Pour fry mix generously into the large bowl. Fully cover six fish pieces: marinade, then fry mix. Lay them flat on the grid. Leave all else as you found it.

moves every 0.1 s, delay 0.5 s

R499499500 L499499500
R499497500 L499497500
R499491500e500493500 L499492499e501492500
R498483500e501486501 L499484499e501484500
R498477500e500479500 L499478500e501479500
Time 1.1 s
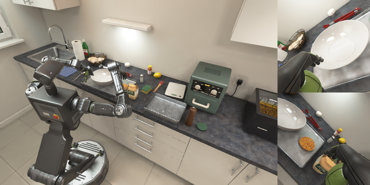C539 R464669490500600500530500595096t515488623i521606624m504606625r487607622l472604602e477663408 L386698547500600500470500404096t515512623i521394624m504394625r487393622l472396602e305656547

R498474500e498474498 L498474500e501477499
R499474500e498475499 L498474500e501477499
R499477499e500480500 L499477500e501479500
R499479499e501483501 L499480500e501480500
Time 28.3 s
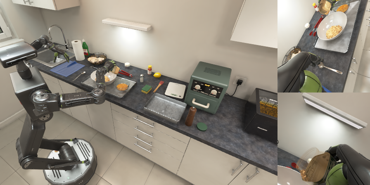C539 R436679567508572569544435562072t516504625i521591626m504591626r487591622l472587610e432666443 L319669574485599495407484466096t515512623i521394624m504394625r487393622l472396602e239653560

R497498497508501531500
R498501494508503529500
R508504481507509523500
R521504468505514516500e496536475
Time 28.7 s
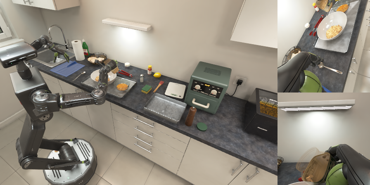C539 R437673567475559577571457555072t516504625i521591626m504591626r487591622l472587610e433664440 L319669574485599495407484466096t515512623i521394624m504394625r487393622l472396602e239653560

R531503459504518508500e497529470
R534501457502519503500e496525471
R535502457501519501500e495522473
R535503458501519501500e495517475
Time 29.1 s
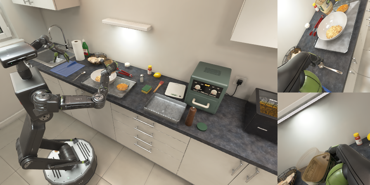C539 R436672566457533584586487549072t516504625i521591626m504591626r487591622l472587610e433672439 L319669575485599495407484466096t515512623i521394624m504394625r487393622l472396602e239653560

R534503458501519501500e495514477
R534503458501519501500e495511479
R535503458501520501500e496509481
R535503459501520501500e496507484
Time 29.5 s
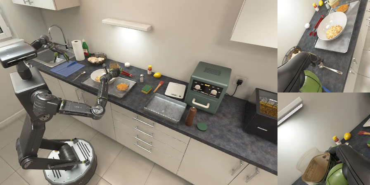C539 R450673548478524595597496523072t516504625i521591626m504591626r487591622l472587610e431686426 L319669574485599495407484466096t515512623i521394624m504394625r487393622l472396602e239653560

R535503459501519501500e496506486
R534502460501519501500t502535496r500496500e497504488
R529502466501516501500e498503491
R522501474501512500500e498502495
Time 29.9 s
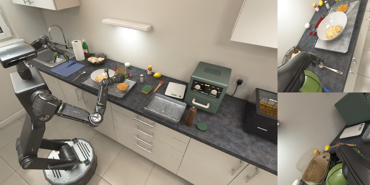C539 R464674532503523597600497498072t516504625i521591626m504591626r487591622l472587610e428693415 L319669574485599495407484466096t515512623i521394624m504394625r487393622l472396602e239653560

R512500486500507500500
hold
hold
R499499499
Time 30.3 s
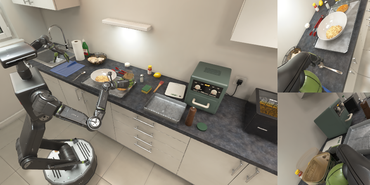C539 R482676512534521592594500465072t516504625i521591626m504591626r487591622l472587610e427695408 L319669574485599495407484466096t515512623i521394624m504394625r487393622l472396602e239654560

hold
hold
R501512501t500532497i499483500m500490499
R502526504t500526498i499486500m500492499l500501500
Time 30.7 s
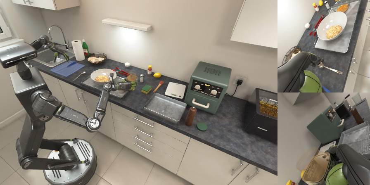C539 R487676507542521588590500457072t517504625i521591626m504591626r487591622l472587610e426696407 L320669574485599495407484466096t515512623i521394624m504394625r487393622l472396602e239653560

R502534505t499523498i500488500m500493499r500497500e491513502
R502535504t499520499i500489500m500494499e491513502
R501533504t499518499i500490500r501498500l500502499e491513503
R500530502t499517500e492511503
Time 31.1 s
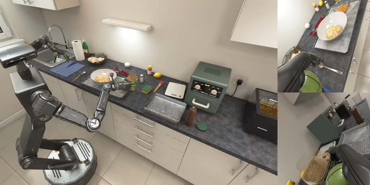C539 R487677507542521588590500457072t517504625i521591626m504591626r487591622l472587610e426696407 L319669574485599495407484466096t515512623i521394624m504394625r487393622l472396602e239653560

R500523501t499516500i500491501m501495500
R500517499t499516500i500492501r500498500
R500514498t500516500
R500512499
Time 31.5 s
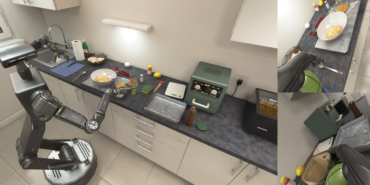C539 R488692510542521588591500458073t516503624i521592625m504592625r487591621l472588610e423701408 L319669574485599495407484466096t515512623i521394624m504394625r487393622l472396602e239653560

R500507499t500515500i500493500
hold
hold
Rt498515500
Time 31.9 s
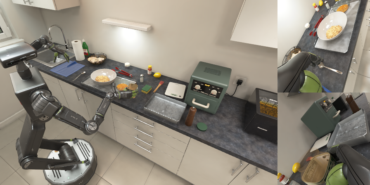C539 R489702510542521588590500457074t516502624i521592626m504592625r487591621l473587610e419705409 L319669574485599495407484466096t515512623i521394624m504394625r487393622l472396602e239653560

hold
Rt499508500i499496500m500498500r500499500l500502500
Rt500501500i500499500m500499500r500499500l500501500
Rt500498500i500502500m500502500r500502500l500502500
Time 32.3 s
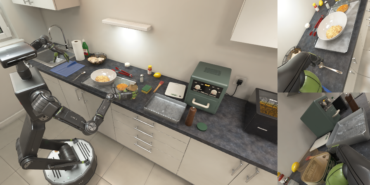C539 R489704510542520589591499458074t517502624i522592625m505592625r487591621l473587610e418707409 L319669574485599495407485466096t515512623i521394624m504394625r487393622l472396602e239653560

Rt500496500i500504500m500504500r500504500l500503499
Rt499492500i500509500m500510500r500507500l499509496
Rt499487498i500510500m500513500r500511500l499514494
Rt498490499i499507500m499510500
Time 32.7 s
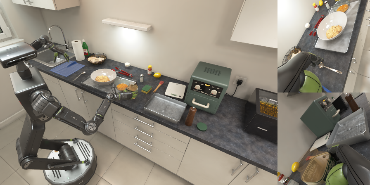C539 R489704511542520589591499458075t517502624i522592625m505592625r488591621l473588610e418707409 L319669574485599495407484466096t515512623i521394624m504394625r487393622l472396602e239653560

Ri499505499r500507500
Rt499499500r500504500l499505497
hold
hold
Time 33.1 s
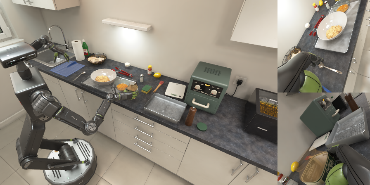C539 R489705510542521588590500457089t517495624i522599625m505599626r487597621l473592608e418707409 L320669574485599495407484466096t515512623i521394624m504394625r487393622l472396602e239653560

hold
hold
hold
hold
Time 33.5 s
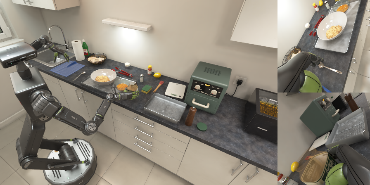C539 R489705510542521588590500457096t515487623i521606624m504606626r487606621l473602604e418707409 L319669574485599495407484466096t515512623i521394624m504394625r487393622l472396602e239653560

hold
hold
hold
hold
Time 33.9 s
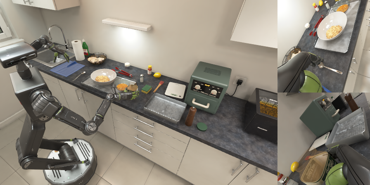C539 R489705510542521588590500457096t515488623i521606624m504606626r487607621l473601604e418707409 L319669574485599495407484466096t515512623i521394624m504394625r487393622l472396602e239653560

hold
hold
hold
R497498495
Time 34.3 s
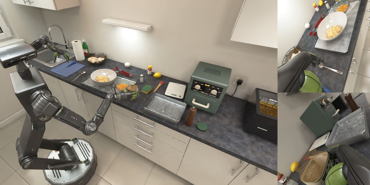C539 R489705510542521588590500457096t515488623i521606624m504606626r487607621l473601604e418707409 L319669574485599495407484466096t515512623i521394624m504394625r487393622l472396602e239653560

R493496486
R491494478e494504480
R489492474e492504477
R489487474
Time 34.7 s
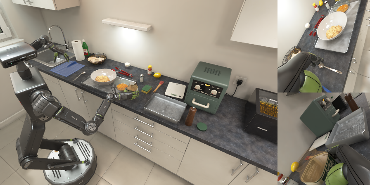C539 R489705510542521588590500457096t515488623i521606624m504606626r487607621l473601604e418707409 L319669574485599495407484466096t515512623i521394624m504394625r487393622l472396602e239653560

R490478476
R491470480
R494463485e510483486
R497457491e514481494
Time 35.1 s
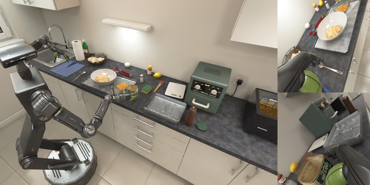C539 R486704504542521588590500457096t515488623i521606624m504606626r487607621l473601604e417708404 L319669574485599495407484466096t515512623i521394624m504394625r487393622l472396602e239654560

R499453498e516481503
R501454502e515483509
R501461503e513485511
R501473502
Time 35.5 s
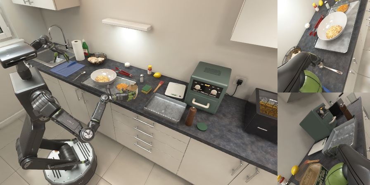C539 R481693494542521588590500457096t515488623i521606624m504606626r487607621l473601604e416705394 L319669574485599495407484466096t515512623i521394624m504394625r487393622l472396602e239653560

R500488500
R500496499
hold
hold
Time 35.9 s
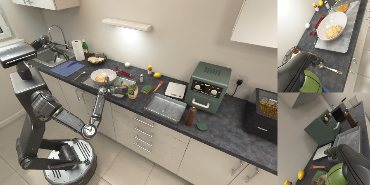C539 R481674494542521588590500457096t515488623i521606624m504606626r487607621l473601604e423697394 L320668574485599495407484466096t515512623i521394624m504394625r487393622l472396602e239653560

hold
Li498500500m500512501r500507501l500501501
Li496500500m500543488r500533498l502518507
Li495500500m501559464r502562474l505549500
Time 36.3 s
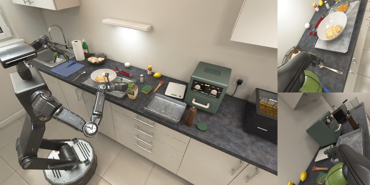C539 R481669495542521588590500457096t515488623i521606624m504606626r487607621l473601604e425694396 L320669574485599495407484466096t515512623i521394624m504394625r487393622l472396602e239653560

Lm502545454r502556453l507563474
Li498500500m502521464r503532451l505545454
Lm501505484r502508471l503517458
Lm501502493r500501490l500501479
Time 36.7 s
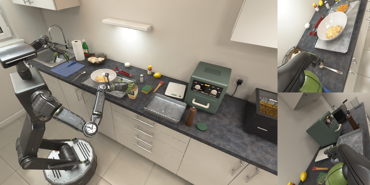C539 R481669495542521588590500457096t515488623i521606624m504606626r487607621l473601604e425694396 L320669574485599495407484466096t515512623i520394624m504400626r488397622l472397603e239653560

Lm500501496l501500496
R499500492500501500500 L495497503501497499500t500490501i500510501m500500497r500499496l501500498
R498503479499504501500 L485495513503492498500t500488501i500511501
R497505466498507502500 L475492523504486498500t500486501i500513501l500499498
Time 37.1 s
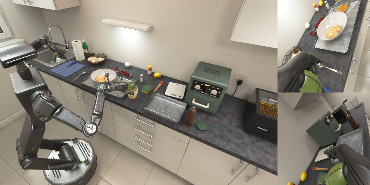C539 R481669495542521588590500457096t515488623i521606624m504606626r487607621l473601604e425694396 L319669574485599495407484466072t515512623i516396624m506455580r490460575l478462573e239653560

R496507456497509503500e493492468 L468489530505482497500t500488500i500513500
R496510451496511503500e491488464 L465489535506480496500t500487500i500514500
R496514451496512503500e489487465 L464491537507479496500t500487500i500512500
R496519453496512503500 L464495537507478497500t500493500i500502500
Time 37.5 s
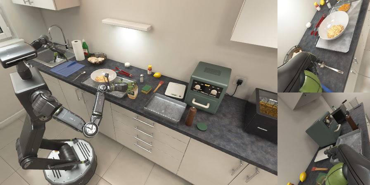C539 R481670492543521588590500456096t515488623i521606624m504606626r487607621l473601604e425694395 L318668576486599495409486462064t515507624i516401625m506457575r490460568l479462561e238654560

R497525456495513504500 L463499537507478497500t500496500i500504500m500500499r500500499l500500499
R497530460495514504500 L464503538507478496500t500499500l501500500
R497535464495514504500e490497486 L465507538507478496500t500497500i500505500l501500500
R498536470495513504500e490505491 L465510537507479497500t500496500i499503500l500500501
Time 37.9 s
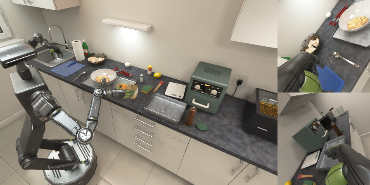C539 R480674473554527579582501443096t515488623i521606624m504606626r487607621l473601604e421691382 L304664591493600500422494438039t515491624i516417625m506456575r490460566l479461560e232656554

R499532477496511503500e487519499 L466512536507479497500t500497500i500503500l499500500
R500523484497509503500e488522502 L469513534506480497500t500498500i500501500m500500501
R500511492e493513503 L474512529505483497500t500497500i500504500m500500501
L482508520504489498500t500499500i499500500r500500501l501500500
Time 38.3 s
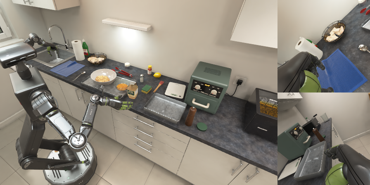C539 R478686454567536565569501428096t515488623i521606624m504606626r487607621l473601604e416687369 L288665608497600508447505415031t515485624i516422625m506456574r490460566l479461559e226658546

L492503509503495499500i500499500
Li500498500
R501500499 L502499499
hold
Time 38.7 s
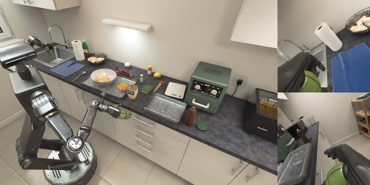C539 R478698444574542553558500419096t515488623i521606624m504606626r487607621l473601604e411692368 L274670624498599516476515404027t515482624i515425625m506456574r490460566l478461559e223659542

hold
hold
R501500500 L502499500
hold
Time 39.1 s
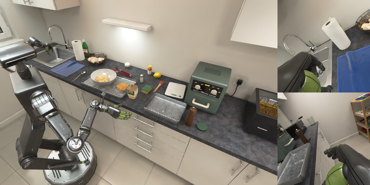C539 R478699444574542552558500418096t515488623i521606624m504606626r487607621l473601604e410693368 L270672628498598520483519403026t515481624i515425625m506456575r490460566l479461560e223659541

R501500500
L501499499
hold
hold
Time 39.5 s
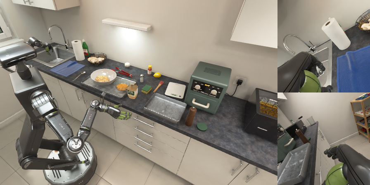C539 R478699444574542552558500418096t515488623i521606624m504606626r487607621l473601604e410693368 L270672628498598520483519403026t515481624i515425625m506456575r490460566l479461560e223659541

B502504493
B505513479
B509522463
B513530450
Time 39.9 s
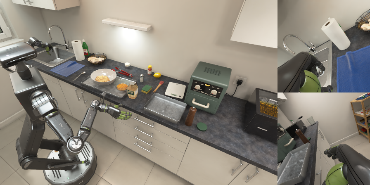C539 R478699444574542552558500418096t515488623i521606624m504606626r487607621l473601604e410693368 L271672628498598520483519403026t515481624i515425625m506456575r490460566l479461560e223659541

B516537441
B518541434
B519541431
B519540433
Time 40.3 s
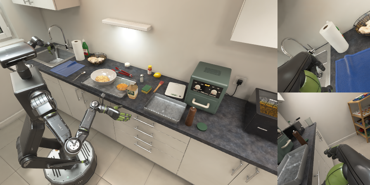C539 R477699440576542549554501416096t515488623i521606624m504606626r487607621l473601604e407693368 L278670632499598520479520404026t515481624i515425625m506456575r490460566l479461560e225659546

R502501498 B517537439
B514531448
B510523460
B506515474
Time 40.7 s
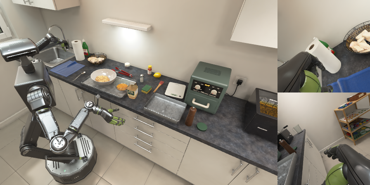C539 R468699429584542534538500407096t515488623i521606624m504606626r487607621l473601604e387694370 L308672655503598520461519410026t515481624i515425625m506456575r490460566l479461560e239659577

B503506489
L498497497500500500500
hold
hold
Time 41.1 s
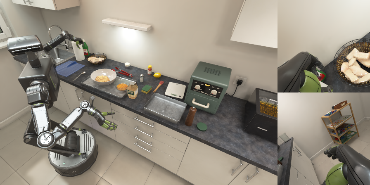C539 R458699420589543519521500402096t515488623i521606624m504606626r487607621l473601604e367693376 L341672671506598519446519418026t515481624i515425625m506456575r490460566l479461560e261659607

hold
hold
hold
hold
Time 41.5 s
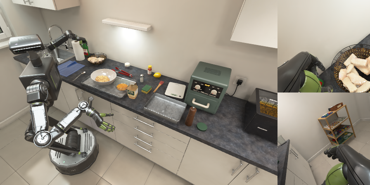C539 R457699417589543516517500402096t515488623i521606624m504606626r487607621l473601604e362693377 L347671672506598518443519420026t515481624i515425625m506456575r490460566l479461560e267659614

hold
L504505506497500502500
L508513515493500503500
L512518522490500504500
